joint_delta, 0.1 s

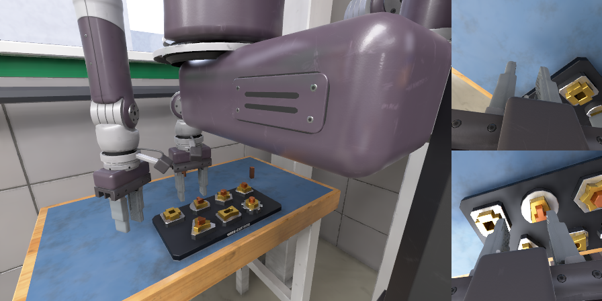R joints -51 42 56 61 1 21 56, 308 118 872, 0 1 -100, -10 -99 -1, 50. L joints 19 17 83 79 -55 3 71, 283 275 868, -2 3 -100, 57 -82 -4, 28. Torso joints 848. Base. Camera -139 320 1134, 78 -55 -29, -57 -82 -1

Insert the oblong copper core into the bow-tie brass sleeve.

R557433580541496450507500 L386564436471612533492500 T503 B500500500
